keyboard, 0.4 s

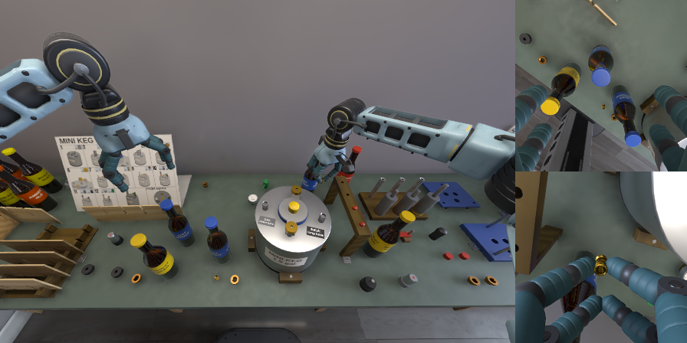R 208 436 418, -3 100 5, -95 -1 -31, 6, tips 19 -11 131, 19 11 131, -19 7 131, -19 -5 131. L -259 297 298, 0 100 0, 75 0 66, 86, tips 19 51 131, 19 -51 131, -19 -51 131, -19 51 131. Base. Head 0 45. Camera 1369, 0 71 70, 100 0 0

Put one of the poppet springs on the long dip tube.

R> a5 r27 s31 k1 q32 x6
